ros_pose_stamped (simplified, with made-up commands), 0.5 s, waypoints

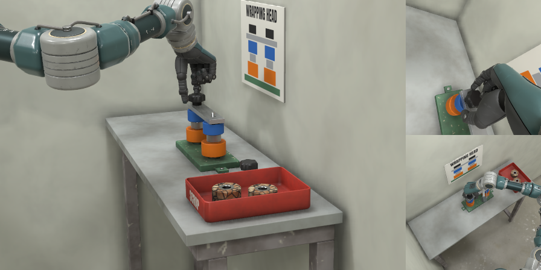R 552 -318 134, 0 0 -100, 89 45 -1, 28, tips 15 16 124, 16 75 126, 6 44 74, -10 40 66, -21 39 60. Base. Camera -351 -1557 455, 58 77 -26, 79 -61 -3
pose: {position: {x: 0.5522, y: -0.3176, z: 0.1340}, orientation: {x: -0.526, y: -0.850, z: 0.002, w: 0.001}}
gripper: {position: 0.0280}
thumb: {thumb_x: 0.0154, thumb_y: 0.0164, thumb_z: 0.1243}
index: {index_x: 0.0165, index_y: 0.0751, index_z: 0.1256}
middle: {middle_x: 0.0061, middle_y: 0.0436, middle_z: 0.0741}
ring: {ring_x: -0.0103, ring_y: 0.0404, ring_z: 0.0664}
little: {little_x: -0.0212, little_y: 0.0393, little_z: 0.0597}
base: {forward: 0.0000, left: 0.0000, turn_left: 0.000}

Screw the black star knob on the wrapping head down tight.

pose: {position: {x: 0.5613, y: -0.3221, z: 0.1340}, orientation: {x: -0.528, y: -0.849, z: 0.002, w: 0.000}}
gripper: {position: 0.0296}
thumb: {thumb_x: 0.0160, thumb_y: 0.0167, thumb_z: 0.1243}
index: {index_x: 0.0146, index_y: 0.0772, index_z: 0.1249}
middle: {middle_x: 0.0061, middle_y: 0.0432, middle_z: 0.0740}
ring: {ring_x: -0.0104, ring_y: 0.0406, ring_z: 0.0660}
little: {little_x: -0.0208, little_y: 0.0394, little_z: 0.0599}
base: {forward: -0.0001, left: -0.0001, turn_left: 0.000}
